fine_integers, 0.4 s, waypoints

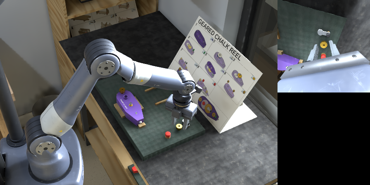R 570 55 63, 1 0 -100, 71 -70 0, 38. Base. Camera 206 -934 1273, 14 69 -71, 98 -20 0
57049,5458,6265,-28969,-12145,-111,3828,0,0,0

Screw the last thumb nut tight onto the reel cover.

57019,5461,5181,-28970,-12146,-94,1128,4,5,0
